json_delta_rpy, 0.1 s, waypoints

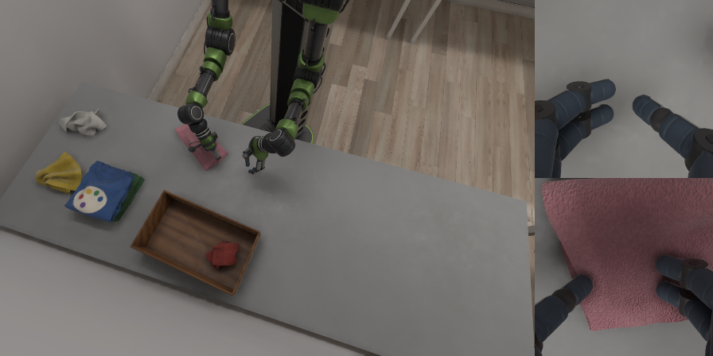R 495 90 802, 0 0 -100, -6 -100 0, 51, tips 0 -34 145, 12 34 147, -12 34 146. L 429 282 873, 42 -2 -91, -6 -100 0, 14, tips 0 16 145, 12 -15 147, -12 -15 147. Base. Camera 651 619 1835, -23 -25 -94, -74 68 1

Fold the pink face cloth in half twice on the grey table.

{"right": {"position": {"x": -1.3, "y": -3.2, "z": -2.6}, "rotation": {"roll": 0.2, "pitch": 0.1, "yaw": 0.1}, "grip": 0.36, "thumb": {"thumb_x": 0.0, "thumb_y": 2.4, "thumb_z": 0.0}, "index": {"index_x": 0.0, "index_y": -3.1, "index_z": 0.0}, "middle": {"middle_x": 0.0, "middle_y": -3.0, "middle_z": 0.0}}, "left": {"position": {"x": -0.1, "y": 0.4, "z": 0.3}, "rotation": {"roll": 0.1, "pitch": 0.2, "yaw": 0.1}, "thumb": {"thumb_x": 0.0, "thumb_y": 0.1, "thumb_z": 0.0}, "index": {"index_x": 0.0, "index_y": -0.6, "index_z": 0.2}, "middle": {"middle_x": 0.0, "middle_y": 0.3, "middle_z": -0.1}}, "base": {"forward": 0.2, "left": 0.0, "turn_left": 0.0}}
